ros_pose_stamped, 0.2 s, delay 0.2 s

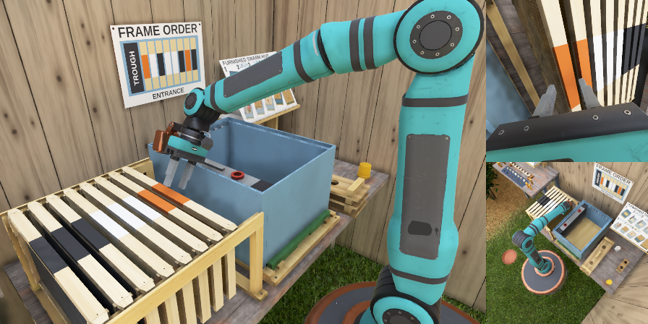R 661 132 294, 8 52 -85, 11 84 53, 44. Base. Camera 95 644 716, 50 -75 -44, -83 -55 -1
pose: {position: {x: 0.6613, y: 0.1317, z: 0.2935}, orientation: {x: 0.065, y: 0.959, z: 0.274, w: 0.021}}
gripper: {position: 0.0442}
base: {forward: 0.0000, left: 0.0000, turn_left: 0.000}

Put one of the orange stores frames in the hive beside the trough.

pose: {position: {x: 0.6631, y: 0.1454, z: 0.2721}, orientation: {x: 0.066, y: 0.959, z: 0.275, w: 0.017}}
base: {forward: -0.0001, left: 0.0002, turn_left: 0.000}
